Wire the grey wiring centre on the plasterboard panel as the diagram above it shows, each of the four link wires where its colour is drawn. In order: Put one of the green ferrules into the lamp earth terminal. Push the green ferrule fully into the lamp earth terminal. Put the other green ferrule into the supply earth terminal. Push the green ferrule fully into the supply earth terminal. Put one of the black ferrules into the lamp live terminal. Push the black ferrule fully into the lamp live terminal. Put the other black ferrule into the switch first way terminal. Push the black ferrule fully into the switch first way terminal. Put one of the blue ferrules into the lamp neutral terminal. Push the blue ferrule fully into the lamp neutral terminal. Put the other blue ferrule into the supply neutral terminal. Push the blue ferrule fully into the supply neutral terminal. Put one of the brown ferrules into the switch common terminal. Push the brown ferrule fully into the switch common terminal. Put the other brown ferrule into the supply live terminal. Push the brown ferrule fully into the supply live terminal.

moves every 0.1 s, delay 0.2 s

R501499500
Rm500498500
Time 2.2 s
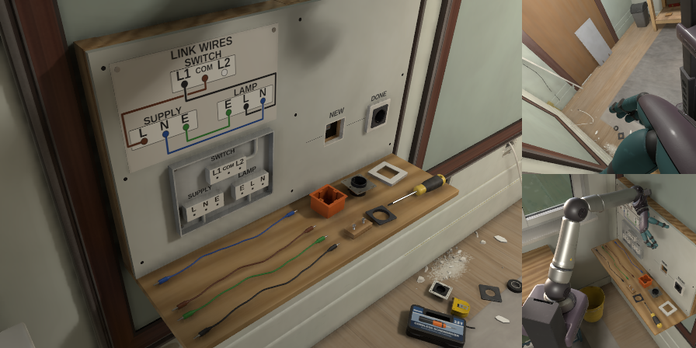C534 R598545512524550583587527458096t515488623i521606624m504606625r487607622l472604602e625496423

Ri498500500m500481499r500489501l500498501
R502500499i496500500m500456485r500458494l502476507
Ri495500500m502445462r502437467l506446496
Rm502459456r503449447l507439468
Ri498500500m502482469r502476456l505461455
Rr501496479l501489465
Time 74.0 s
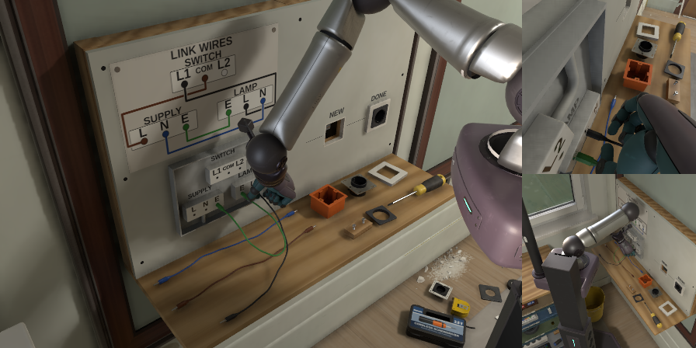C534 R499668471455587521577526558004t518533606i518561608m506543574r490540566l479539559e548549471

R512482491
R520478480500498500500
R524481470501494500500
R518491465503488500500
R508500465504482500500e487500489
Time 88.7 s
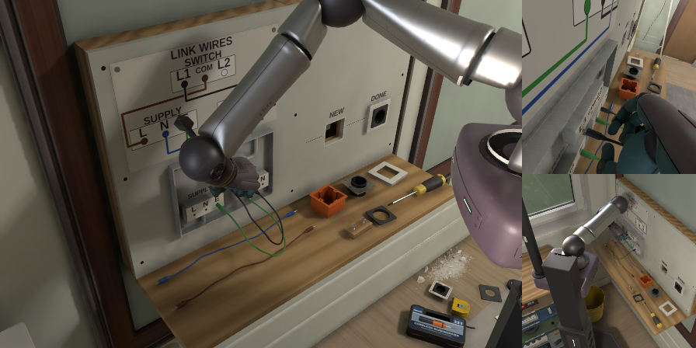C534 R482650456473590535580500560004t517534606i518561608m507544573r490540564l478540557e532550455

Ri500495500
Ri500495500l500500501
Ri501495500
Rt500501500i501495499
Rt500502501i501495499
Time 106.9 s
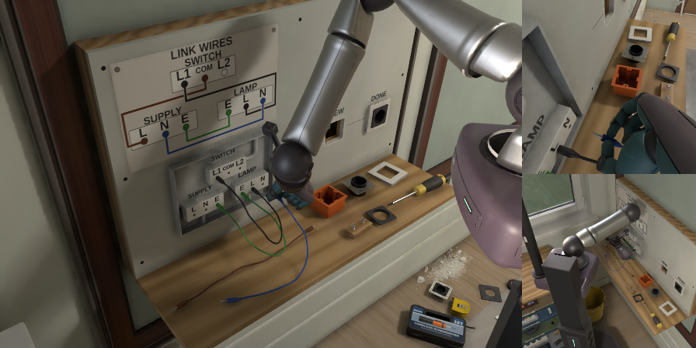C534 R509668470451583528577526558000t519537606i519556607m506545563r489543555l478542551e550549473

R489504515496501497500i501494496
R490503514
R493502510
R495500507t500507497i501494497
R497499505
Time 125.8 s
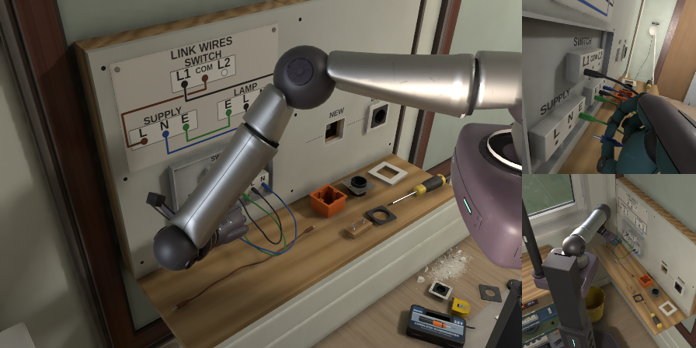C534 R478668447492581559575466557000t518536606i521555608m506545563r490544555l478542551e517574428

R494501512499505499500
R492502516499507499500
R492502516499507499500
R494502513
R496500510
R497500507
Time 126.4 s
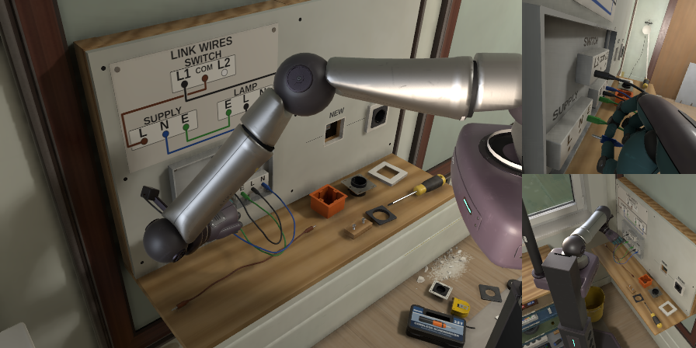C534 R476668451497581558578466552000t518536606i521555608m506545563r490544555l478542551e517577428

R498499505
R498499503499500500500
R498498502t501508496i500493496
R498498501498501500500t501507496
R498497501
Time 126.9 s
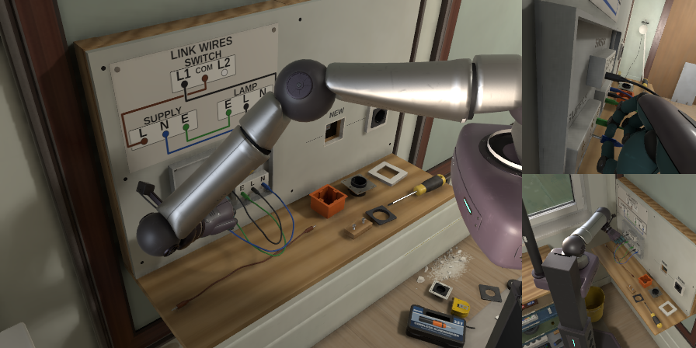C534 R474668454499582558579466551000t518536606i521554608m506545563r490544555l478542551e517579427

R499496501498501499500
R499495501
hold
hold
hold
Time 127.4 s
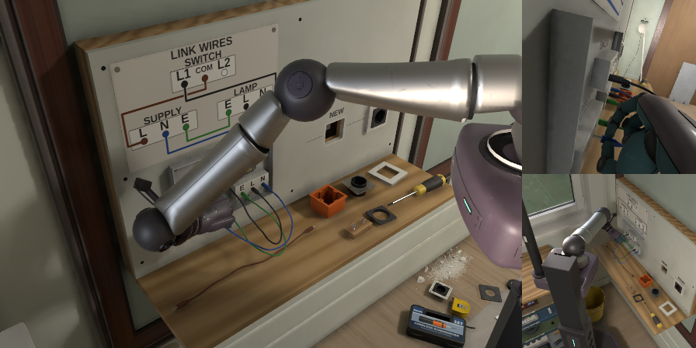C534 R473667454500583556579466550000t518536606i520555608m506545563r490544555l478542551e517579428

Rt501509496i500492495
Rt501510495i500490494
R501499500t501509495i500491494
Rt502512493i502489492
Rt502514492i503488491
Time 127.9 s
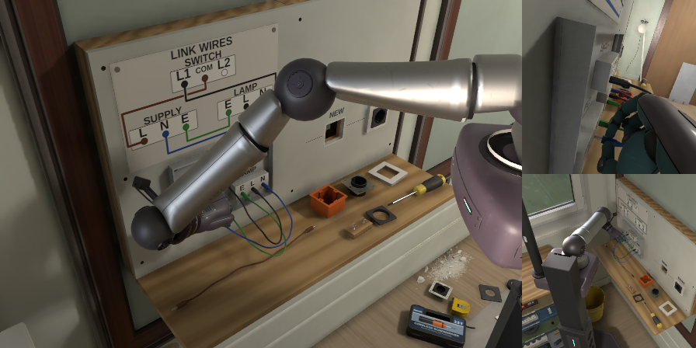C534 R473667454500583556579466550000t517536606i519555608m506545563r490544555l478542551e517579428

R501499501t502515492i503487491
R500499502
R500499503i503486491
R499499504t502516491i503485490
R498499505t503519488i504482487
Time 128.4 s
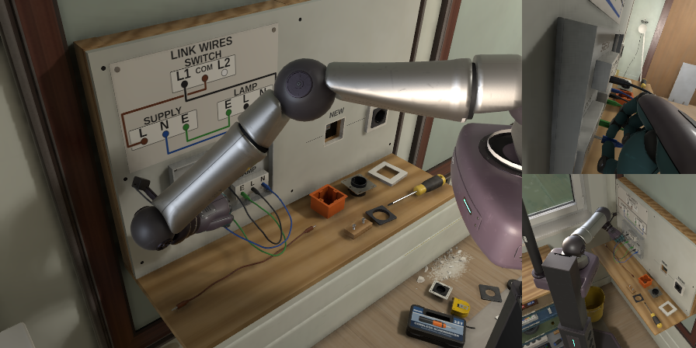C534 R473667454500583556579466550000t517536606i519555608m506545563r490544555l478542551e517579427

R497498506t503521486i504480485
R497498506t504524484i505478482
R497498505t505526481i506476479
R498498505500500500500t505528478i506474476
Ri507474476
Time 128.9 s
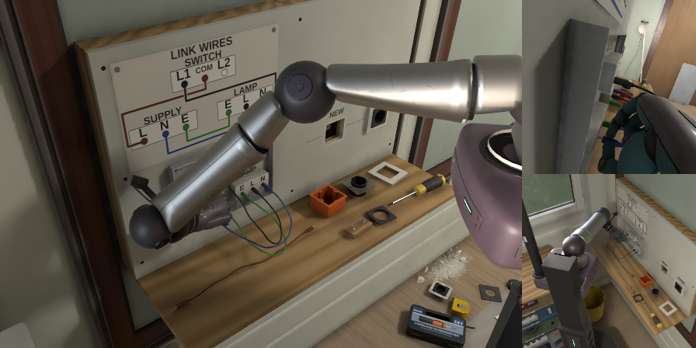C534 R472667455500583556579466550000t517536606i519555609m506545563r490544555l478542551e517580427

Rt505527479
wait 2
R501498502t502515491i503484490
R503498499t500500499i500499500
R507499495499497500500t500498500i500502500
R510500491498494499500t500496500i499505500
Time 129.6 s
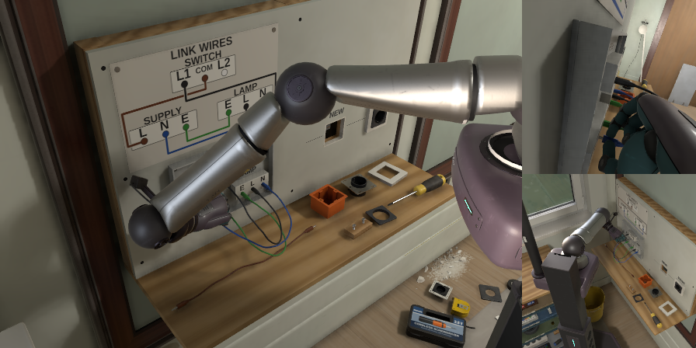C534 R472667455501583556579466551000t517537606i519555609m506545563r490544555l478542551e517580427

R513502488497494498500t500495500i499507499m500499503r500499502l500499501
R513502489498496499500i499505499m500500506r500497504l501497503
R509501492t501499500i500502499m500500506r500498504l500498504
R505501496500499500500t501501500i500499500m500500506r500498507l501498506
R502500499i500499500m500500502
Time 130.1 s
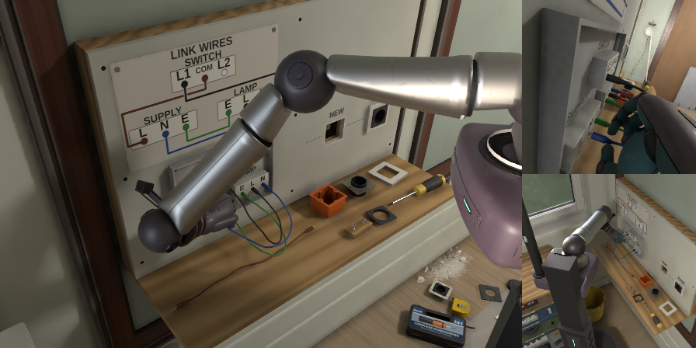C534 R475668452498584554575466556007t517531606i518562608m506544567r490541558l478540552e518575429

Rt500501500m500500502l501500504
Rm500500502r500500502l500500502
Rr500500502l500500502
Rt500504500i501495500m500500503
R501499501t500504500
R500499502t500504500i501494500
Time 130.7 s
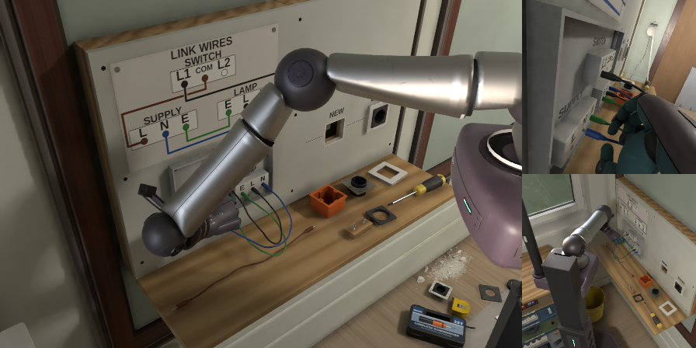C534 R476668451498584554575466557005t518533606i518561608m506544572r490540565l478539559e518575429

Ri500494500
Ri500495499
Rt500496500i501495499
R500499502t500498500i500499499
R498499504t500504497i501494496m500500499r500500499l501500499
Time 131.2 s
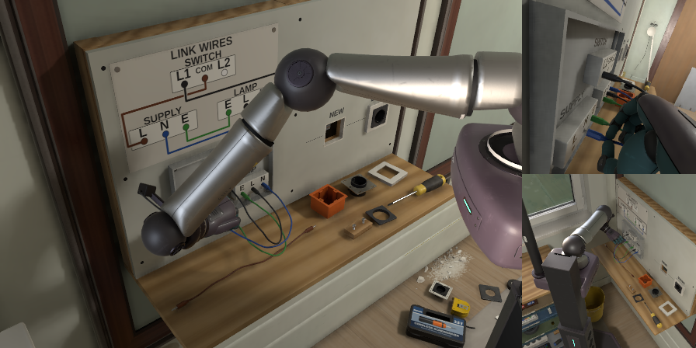C534 R475668451498584554575466557000t518537607i519554609m506544574r490540566l478539560e518576429

R497499505t501510495i502492494m500500497r500500497l501500497
R497499506i502492495
R496498507t502510495i502491495m500500497r500500497l501500497
R495498509t502511494i502489493m500500497r500500497l501500497
R494498510t503513493i503487492m500500497
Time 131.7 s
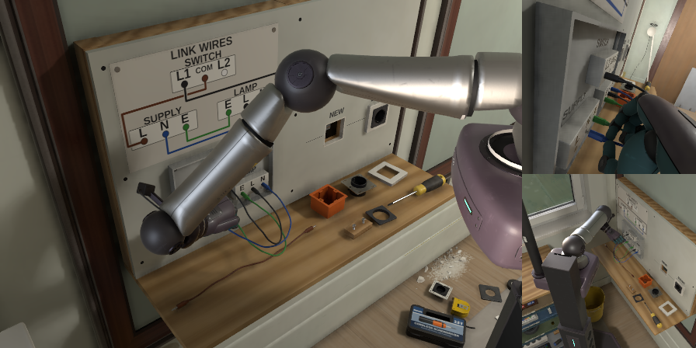C534 R475668452498584554575466557000t517537605i519552607m506544572r490540563l479539557e518576429

R493498511t503514492i503485490m500500497r500500497l500500498
R492498512t504516491i504484489m500500497r500500497l500500498
R492498512t504517490i504483488m500500497
R492497511m500500497r500501498l500501498
Rm500500497
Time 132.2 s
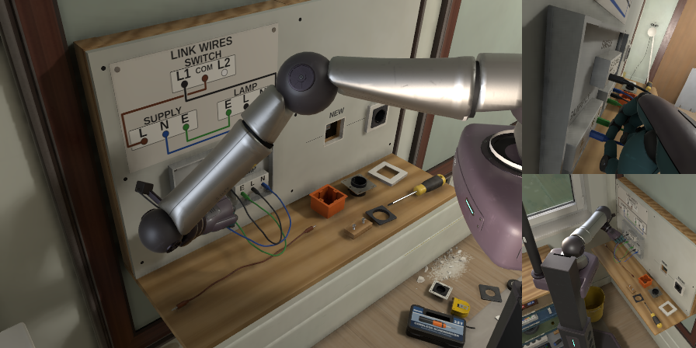C534 R474668453499585553575465557000t516538604i519552607m507544567r490540559l479539553e518577429

R493497510
R496497507m500501498r499501499l500501499
R498498504
R501498500
R502499498r500502499l500501499
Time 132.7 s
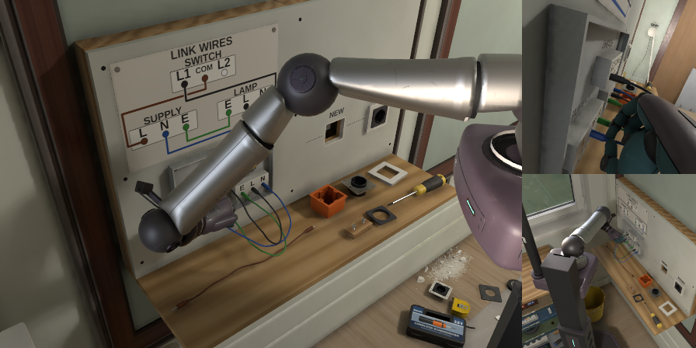C534 R474668453498584554575466557000t515539604i519552607m507545563r490541557l479541551e518577429

R504499497
hold
R503499498
hold
Rt504513493i503487491
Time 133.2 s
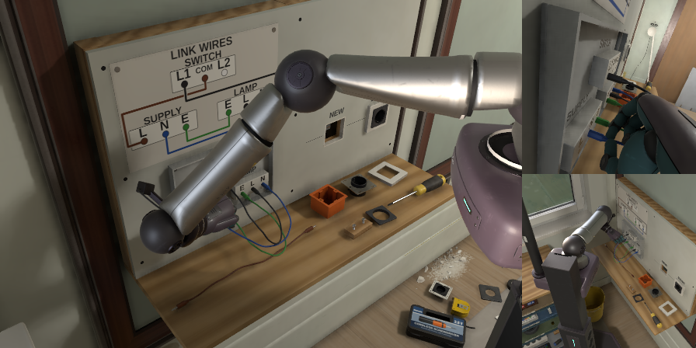C534 R474668453498584554575466556000t516539604i519551607m507545562r490543556l478542550e518576429

Ri503486491
Rt504515492i504485490
Rt504515491i504484489
Rt503511494i503490493m500500502r500499502l500499501
Rt501501499i500502498m500499507r500499504l501499503
Rt501494501i499510500m500500507r500498508l501498507
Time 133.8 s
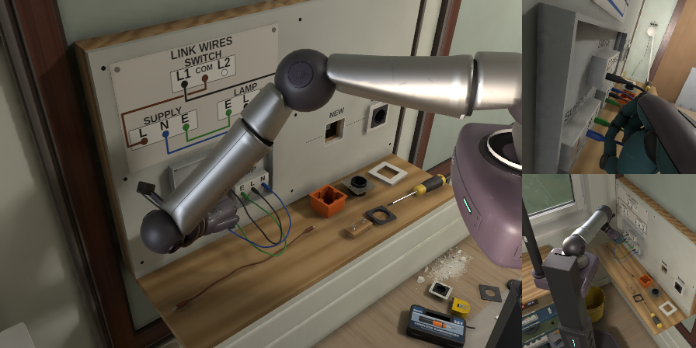C534 R475668453498584554575466557000t517540605i519550607m507545562r490543556l478542550e518576429

Rt501492502i499511501m500499509r500499505l501499505
Rt500493501i499509500l500499503
Rt500497501i499504501r500500502l500500502
Ri499500500m499500502
Rt500501500i500499500r500500502l500500502
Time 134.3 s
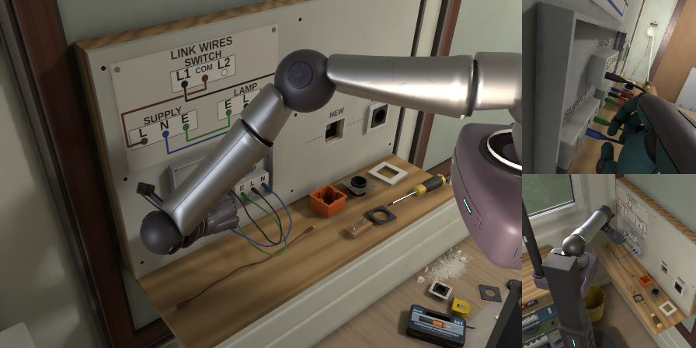C534 R475668452498584554575466557005t518532606i518562608m507543573r490541563l479539557e518576429

hold
Rr500499501
Rr500499501l501500501
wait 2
R502491494t500497500i500502500
R504483486
R511478473499498500500
R517481464498494500500
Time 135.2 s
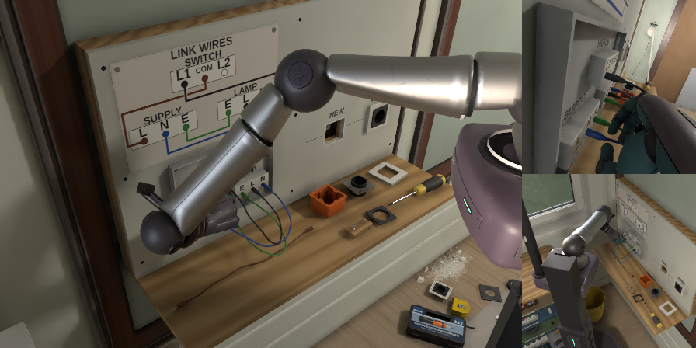C534 R475667451498584554575466557006t518532606i518562608m506543574r490540566l479539560e517574429

R518490463497488501500
R514499466496483502500
R510506472495479502500
R507509476494477502500
R505510480494476502500
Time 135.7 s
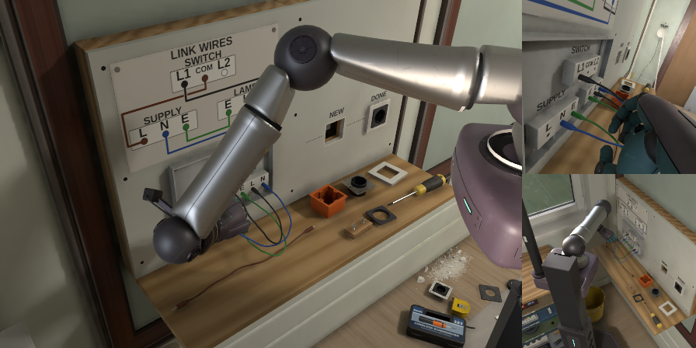C534 R479662439491586551568468566008t518530606i518563608m506544574r490540566l479539560e517566429

R503510483494476502500
R501510486494476502500
R498510488494476502500
R497511490494476502500
R496511492494476501500
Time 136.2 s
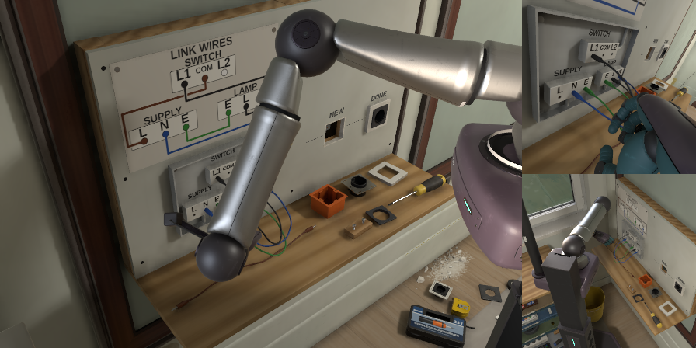C534 R480666429473589538543476587008t518530607i518563608m506544574r490540566l479539560e518560428

R495511492494476502500
R495510493494476502500e504496511
R495511494494476502500e504497511
R493511495494476502500
R492511496494476502500
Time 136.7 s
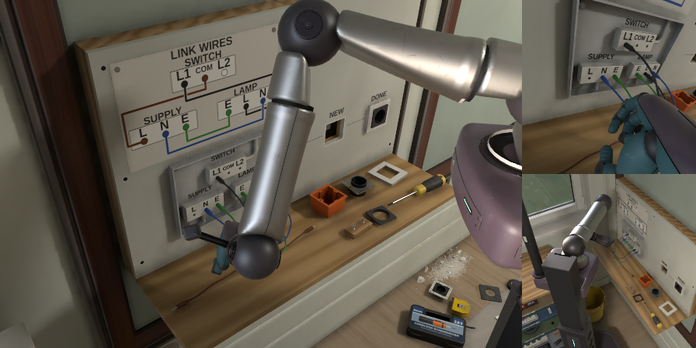C534 R477671425461590518510484598008t518530607i518563608m506544574r490540566l479539560e519557430

R491510497494476502500
R490510499494476502500
R488510501494476502500
R486511503494476502500
R485511504494476502500
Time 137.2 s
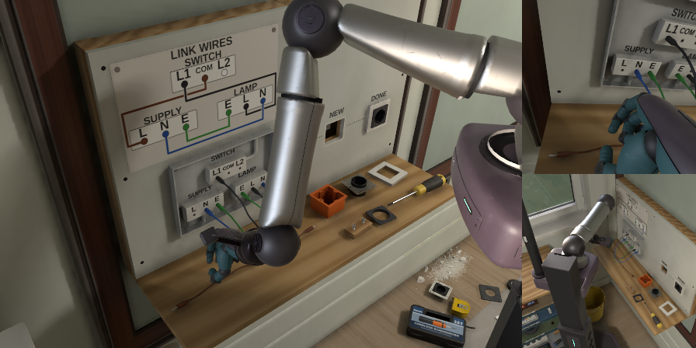C534 R473676422456590496476493597008t518530607i518563608m506544574r490540566l479539560e521555435

R485510505494477502500
R487509505495479502500
R491506504496485501500
R496503502498492501500
hold
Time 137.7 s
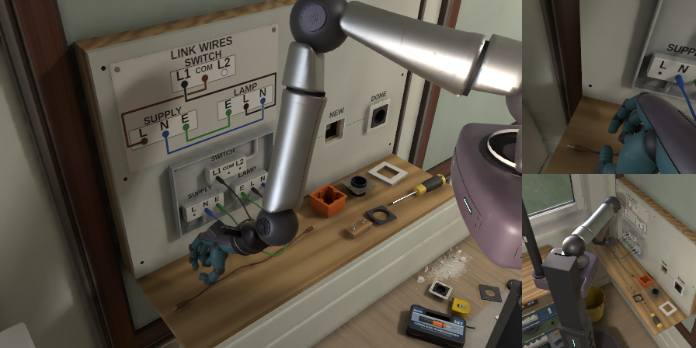C534 R466681423459587472443500582008t518530607i518563608m506544574r490540566l479539560e525557445

hold
hold
R496506497500500500500
R491514493500499500500
R484525487500498500500
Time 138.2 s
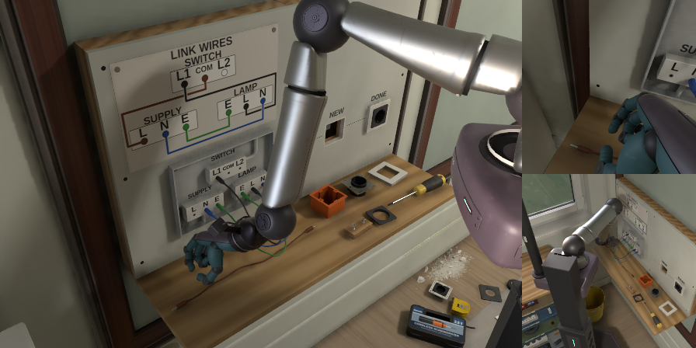C534 R465681423460587470440500580008t518530607i518563608m506544574r490540566l479539560e525558446

R481531484500497500500
R484532486
R489528490e495532490
R494523495
R497518497
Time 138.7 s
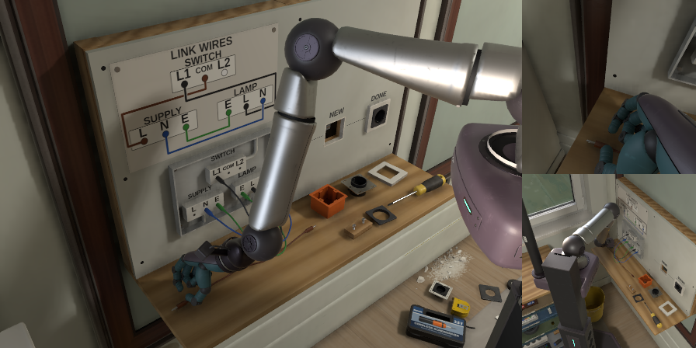C534 R458694417461587468437500578008t518530607i518563608m506544574r490540566l479539560e522570441

R499512498
hold
hold
Ri499500500
hold
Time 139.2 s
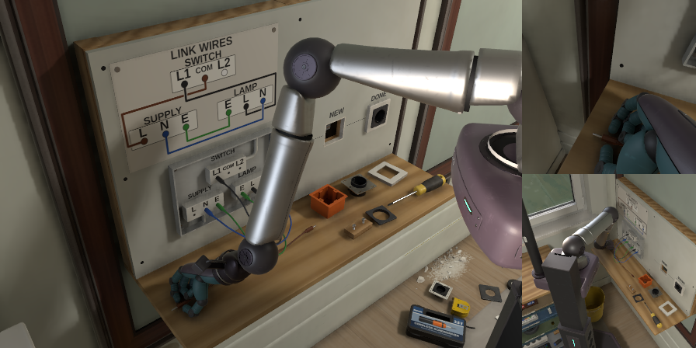C534 R457698417461587468437500578008t518530606i518563607m506544574r490540566l479539560e521575440

Rt499500501
Rt499505501i500496501
hold
Ri500496500
Ri501495500
hold
Rt499497500i500495500
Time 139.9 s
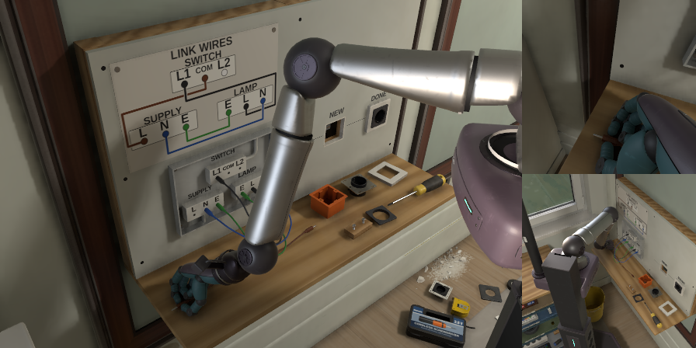C534 R457698416461587469437500578002t518535607i518560608m506543574r490540566l479539560e521575440

Rt500498500i500499500
Rt500504497i501495497m500500498r500500499l500500499
Rt501511494i502491494m501500497r500500497l500500497
R502501500t501515492i502488492
R502496500t501513493i502489493m500500497r500500497l501500497
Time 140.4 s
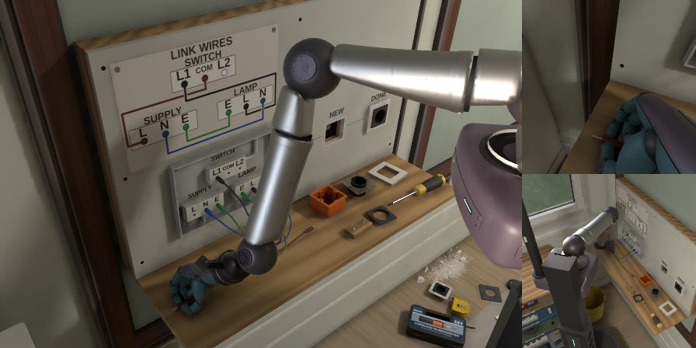C534 R457698417461587468437500578000t518535605i519555607m506543573r490540565l479539559e521575440

R501488500t501514493i502487493m500500497r500500497l501501498
R501480500t501512494i501488494m500500497l501501498
R501476501t501508496i501492496m500500497r500500497l500500498
R502480501t500505497i501495497m500500497l500500498
Rm500500497r500501497l500500498
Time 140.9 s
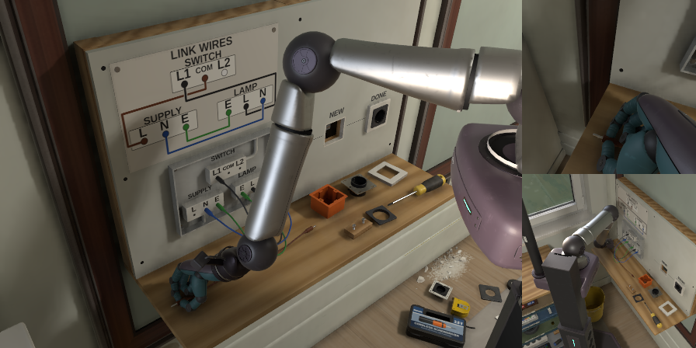C534 R457694416461587468437500578000t518536606i519555608m507543568r490540561l479540555e521571440

R501494500m500500497l500501498
Rm500500497r500501498
hold
Rm500501499r499501499l500501499
hold
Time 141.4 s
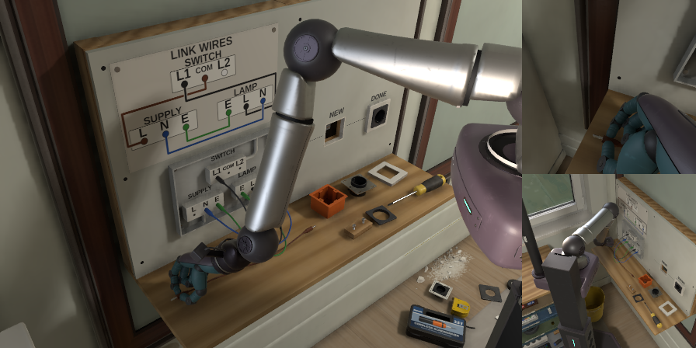C534 R457690416461587468437500578000t518536605i519555607m507544563r490541557l479541552e521568440

R500498500
R498488498501500502500r500501499
R495476495502500504500
R492459491504500506500
R489447488505501508500
R487439486505501509500
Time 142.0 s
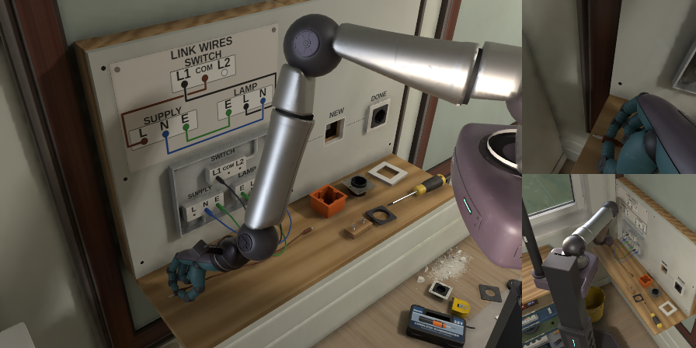C534 R456684415458586470437497578000t518536605i519555607m507544563r490542556l478542551e521563439

R487435485506501510500e503459488
R487434486507501510500t501506498r500501500
R488433485508501510500t501507497i501494496
R490433485509501510500t501508496i501492495
R491432485510501511500t501507497i501493496m500501499
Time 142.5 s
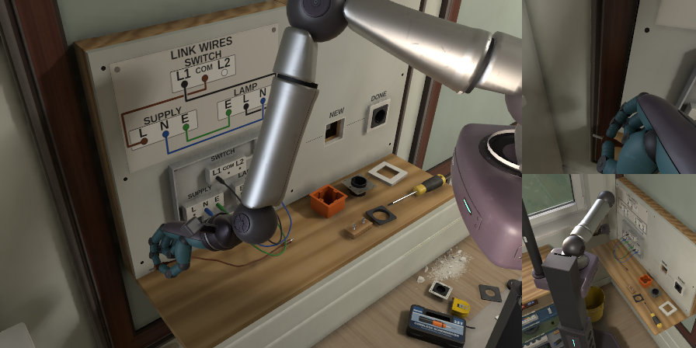C534 R450660410448582478440483578000t518536606i519555607m507544563r490543556l478542551e522549435

R492432484511500511500t501508496
R493432485511500510500t501510495i502491495
R494434485511500509500t501508496i502492495r500500499e513465482
R495437487511500509500t501507497i502493496l500500499
R497446490508500507500t501505498i501494497
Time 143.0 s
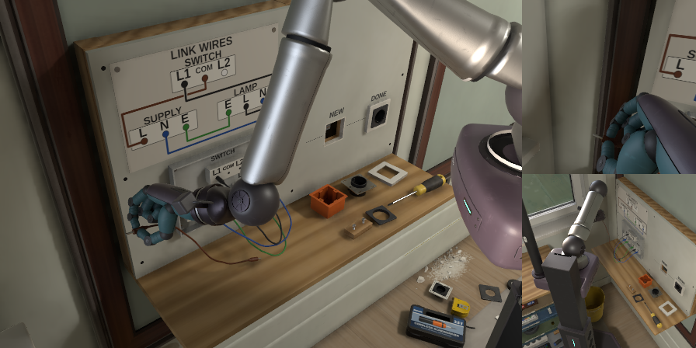C534 R445632404436576490444463574000t518536606i519555607m506545562r490543556l478542551e526531426

R499455493505500504500
R501464496
R503470498501500501500
R506475501500501501500
R510482505499503500500
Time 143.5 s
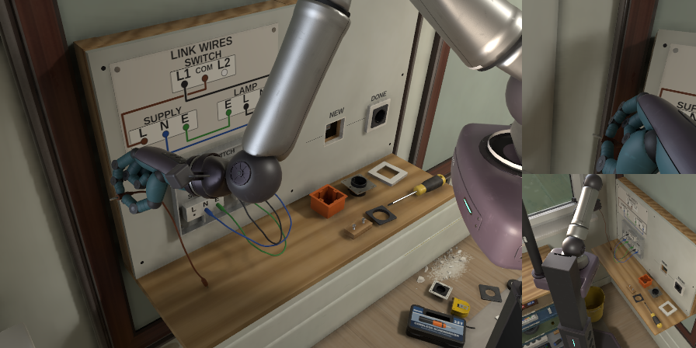C534 R444611400431572497447452570000t518536606i520555608m506545562r490543555l478542550e532519421

R520498512498507499500t500507497i500493496
R530515521496511498500
R539528528495516497500
R544533533494519497500
R547532535493521497500
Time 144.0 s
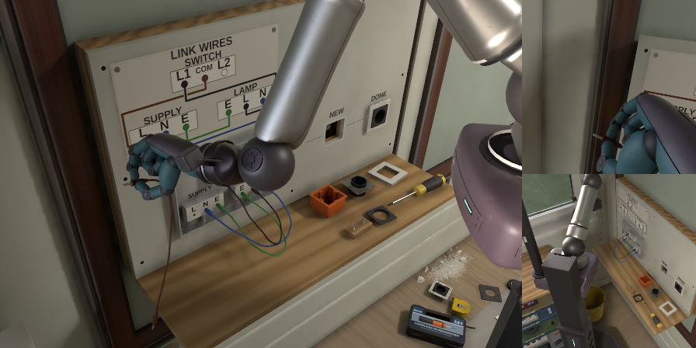C534 R453611406432573502455455577000t518536606i519555608m506545562r490543555l478542550e535514422

R548529535492522498500t501509496i502492495e494512513
R548525535492522498500t501510495i502491494e496511515
R548525535492523498500t501512494i502489493e496512516
R548524536493523498500t502513493i502488492
R548525535493523498500t502514492i502486491
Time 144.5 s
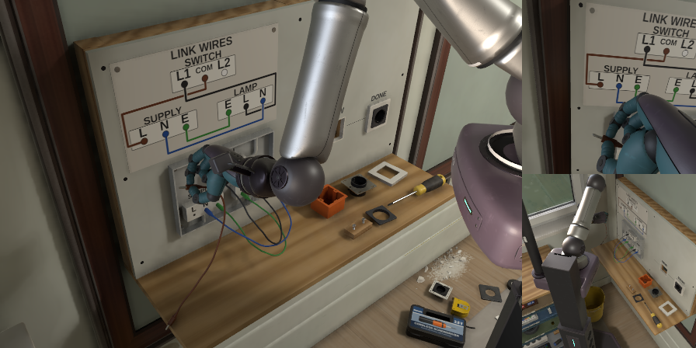C534 R470622419436576513477465591000t518536606i519555608m506545562r490543555l478542550e533518425

R547524535493522498500t502515491i501485490
R545523534492522498500
R538521530491522499500t502513493i502487492
R530518526491522500500t501508496i501491495
R520515520490521502500t501507497i501493496
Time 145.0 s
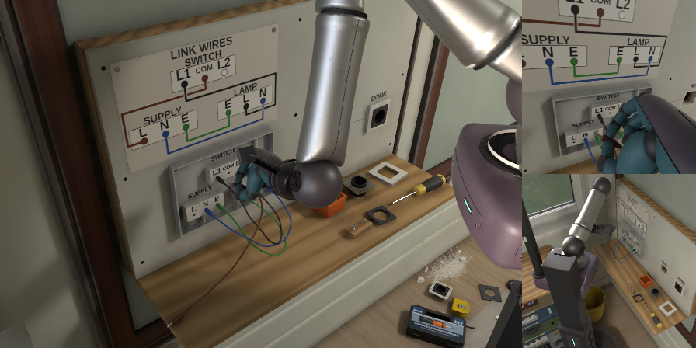C534 R490633434444579524507476597000t518536606i519555608m506545562r490543555l478542550e533523432

R512512517489521503500t501506497
R505509513488520505500e507506521
R501507511488520505500
R499507510488520505500
R498506510488520505500
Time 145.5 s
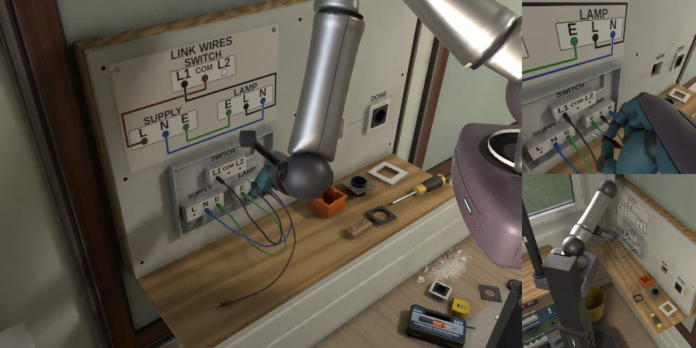C534 R496639442449581528537492593000t519536606i519555608m506545562r490543555l478542550e534526440

R498506510488520506500
R498506510488520506500
R498507510488520506500
R498508511488519506500
R495512515488518505500
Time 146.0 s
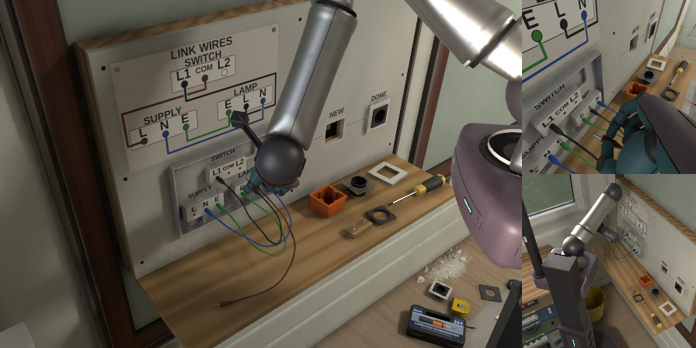C534 R495642446450582528564513576000t519536606i519555608m506545562r490543555l478542550e538528449

R490515520489516505500
R487517522493511503500
R487516521496506502500
R491512514
hold
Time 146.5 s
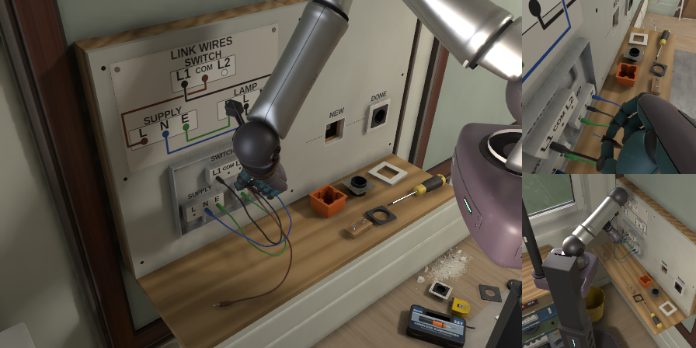C534 R492648453451583528577525559000t519536606i519555608m506545562r490543555l478542550e541532455

hold
R501499500
hold
hold
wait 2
R501499499
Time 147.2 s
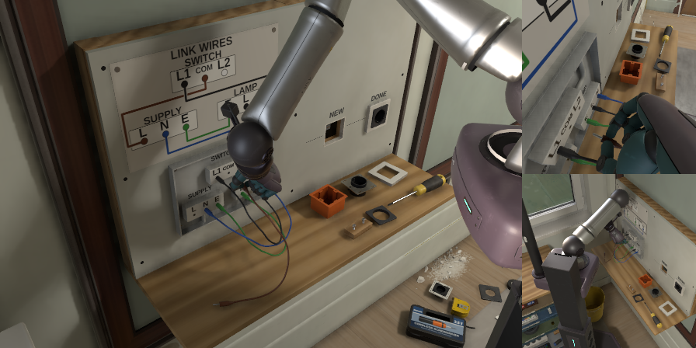C534 R490650456451583527577526558000t519536606i519555608m506545562r490543555l478542550e540535457

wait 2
R497501505499499499500
R493502511498498498500
R490503515498498498500
R491503515497498498500
R493502512
R495501509e502506506
